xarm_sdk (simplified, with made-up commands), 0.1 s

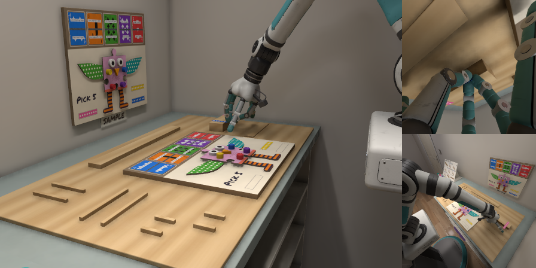R 590 -287 52, 42 0 -91, 91 -1 42, 2, tips 0 -6 146, 107 -34 135, 6 8 148, -7 9 146, -109 -35 133. Base. Camera 174 867 336, 40 -88 -27, -91 -42 0
arm.set_servo_cartesian([589.6, -287.1, 51.5, 154.9, -0.2, 89.1])
arm.set_gripper_position(10)
arm.move_thumb(0.0, -6.1, 145.6)
arm.move_index(106.5, -34.5, 134.9)
arm.move_middle(5.6, 8.0, 147.6)
arm.move_ring(-7.0, 8.5, 145.6)
arm.move_little(-108.5, -35.3, 132.7)
base.move(0.0, 0.0, 0.0)

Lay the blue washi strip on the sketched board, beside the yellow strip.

arm.set_servo_cartesian([588.6, -287.3, 51.4, 155.0, -0.1, 89.1])
arm.set_gripper_position(0)
arm.move_thumb(0.0, -1.7, 142.9)
arm.move_index(105.2, -34.1, 136.2)
arm.move_middle(0.8, 1.2, 143.2)
arm.move_ring(-3.1, 4.6, 143.6)
arm.move_little(-102.6, -33.4, 137.6)
base.move(-0.1, -0.1, 0.0)
